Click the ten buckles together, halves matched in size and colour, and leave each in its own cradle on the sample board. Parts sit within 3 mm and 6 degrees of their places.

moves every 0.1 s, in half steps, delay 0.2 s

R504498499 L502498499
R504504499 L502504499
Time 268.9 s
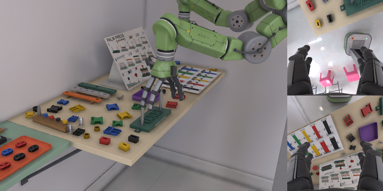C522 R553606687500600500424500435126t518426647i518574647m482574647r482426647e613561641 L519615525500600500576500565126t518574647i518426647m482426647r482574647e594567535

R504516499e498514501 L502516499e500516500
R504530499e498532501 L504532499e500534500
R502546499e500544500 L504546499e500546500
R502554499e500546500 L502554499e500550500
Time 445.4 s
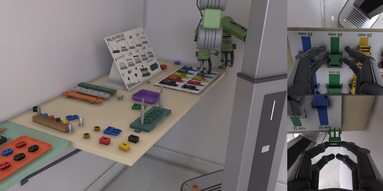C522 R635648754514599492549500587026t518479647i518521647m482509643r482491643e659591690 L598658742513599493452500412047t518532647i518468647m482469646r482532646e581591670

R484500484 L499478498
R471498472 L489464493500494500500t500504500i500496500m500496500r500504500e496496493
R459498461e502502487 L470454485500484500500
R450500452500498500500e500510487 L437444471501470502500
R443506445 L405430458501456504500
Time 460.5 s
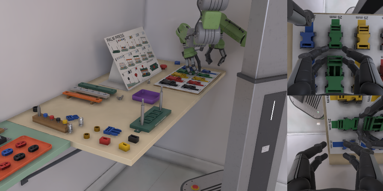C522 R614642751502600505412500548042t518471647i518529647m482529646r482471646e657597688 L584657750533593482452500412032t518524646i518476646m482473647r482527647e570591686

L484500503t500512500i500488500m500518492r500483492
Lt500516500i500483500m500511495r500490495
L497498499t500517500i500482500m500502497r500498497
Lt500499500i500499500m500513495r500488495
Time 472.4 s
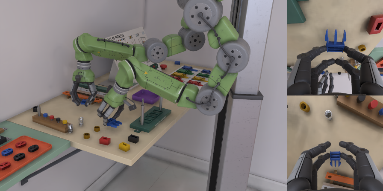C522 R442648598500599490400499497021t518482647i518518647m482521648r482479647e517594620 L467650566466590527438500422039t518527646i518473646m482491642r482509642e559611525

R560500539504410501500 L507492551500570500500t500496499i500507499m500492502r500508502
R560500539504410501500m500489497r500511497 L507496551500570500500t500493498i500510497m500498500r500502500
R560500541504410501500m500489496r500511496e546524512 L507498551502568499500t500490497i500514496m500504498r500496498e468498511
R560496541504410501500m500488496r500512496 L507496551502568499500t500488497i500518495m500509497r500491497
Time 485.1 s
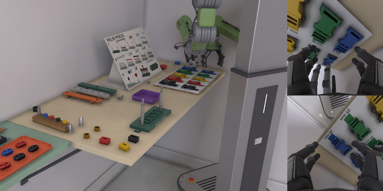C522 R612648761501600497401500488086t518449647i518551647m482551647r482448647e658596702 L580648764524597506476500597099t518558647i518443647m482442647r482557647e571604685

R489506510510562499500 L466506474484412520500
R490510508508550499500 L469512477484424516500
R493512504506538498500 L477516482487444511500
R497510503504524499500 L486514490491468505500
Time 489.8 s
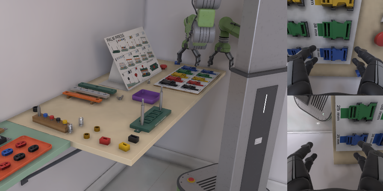C522 R627648752502600505412499547115t518435647i518566647m482561647r482439647e670592685 L578650773500600499412500547099t518558647i518442647m482442647r482558646e575596699

hold
Ri500499500
R501500497e498488501 L499502498e499490496
Re500488500 L497518499e499496496
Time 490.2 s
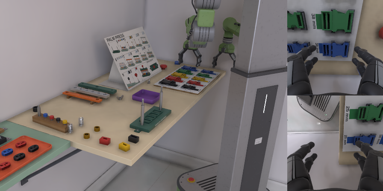C522 R629648751502600505412500547106t518439647i518561646m482561647r482439647e670592684 L579652775500600499412500547099t518558647i518442647m482442647r482558646e575596699

L496534499503500501500t500496500i500502500m500502500r500496500
L495538498t500490500i500508500m500508500r500491500
L497524499t500487500i500512500m500512500r500487500
L497512497t500491500i500512500m500512500r500487500
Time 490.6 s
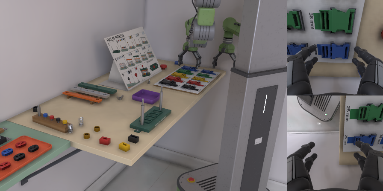C522 R629648750502600505412500547106t518439647i518561647m482561647r482439647e670591684 L578656776500600500412500547096t518555647i518443647m482443647r482556646e575597698

Lt500498500i500512500m500512500r500487500
Lt500501500i500509500m500509500r500491500
Lt500487500i500528497m500528497r500473497
L499502498t500473497i500544490m500544490r500456490
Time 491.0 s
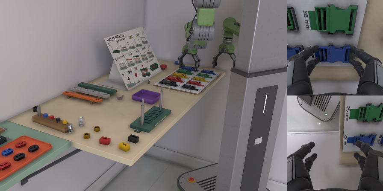C522 R629648750502600505412500547106t518439647i518561647m482561647r482439647e670591684 L578659776499600501412499547080t518548647i518452647m482452647r482547646e575598698

Lt500470495i500548487m500548487r500453487
Lr500453486
Lr500453486
hold
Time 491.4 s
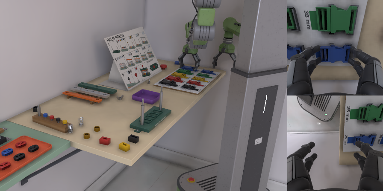C522 R629648750502600505412500547106t518439647i518561647m482561647r482439647e670591684 L578658776499600501412499547073t518545647i518455647m482455647r482544646e575598698

Lr500454487
hold
Lt500480498i500536493m500536493r500465493
Lt500493499i500513499m500513499r500488499
L497502499t500501500i500499500m500499500r500501500
Lt500501500i500499500m500499500r500501500
Lt500502500i500499500m500499500r500501500
L499500498t500502500i500499500m500499500r500502500
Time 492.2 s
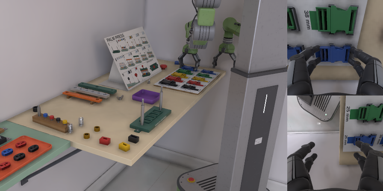C522 R629648750502600505412500547106t518439647i518561647m482561647r482439647e670591684 L578658776499600501412499547078t518546646i518452647m482452647r482545646e575598698

L499496498t500506500i500496500m500496500r500507500
L501482497t501512500i500489500m500489500r500514500
L500460494t501515500i500485500m500485500r500517500
L499432473t501512500i500485500m500485500r500515500
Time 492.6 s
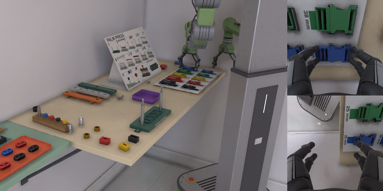C522 R629648751502600505412500547106t518439647i518561647m482561647r482439647e670591684 L578657776499600501412499547089t518553647i518448647m482447647r482552646e575597698

L498412450t500508500i500491500m500491500
L498422437
L499446441
L498472463
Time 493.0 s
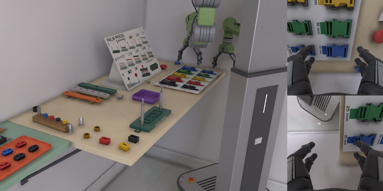C522 R629648751502600505412500547106t518439647i518561647m482561647r482439647e670591684 L578642768499600502412499547117t518567647i518433647m482433647r482567646e575595691

hold
L499500498
hold
hold
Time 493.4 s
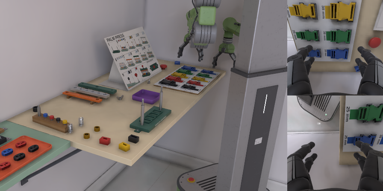C522 R629648750502600505412500547106t518439647i518561647m482561647r482439647e670591684 L577639763499600501412499547118t518567647i518433647m482433647r482567646e575594688

hold
hold
hold
hold
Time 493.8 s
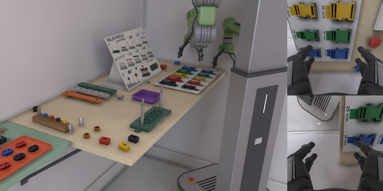C522 R629648750502600505412500547106t518439647i518561647m482561647r482439647e670591684 L578639763499600501412499547118t518567647i518433647m482433647r482567646e575594688

hold
hold
hold
hold
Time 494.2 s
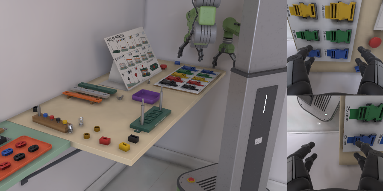C522 R629648751502600505412500547106t518439647i518561647m482561647r482439647e670591684 L577639763499600500412499547118t518567647i518433647m482433647r482567646e575594688

hold
hold
hold
hold
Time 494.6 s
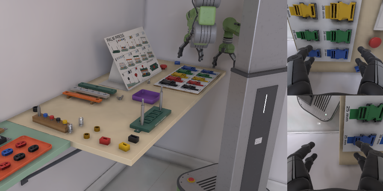C522 R629648750502600505412500547106t518439647i518561647m482561647r482439647e670591684 L578639763499600501412499547118t518567647i518433647m482433647r482567646e575594688

done
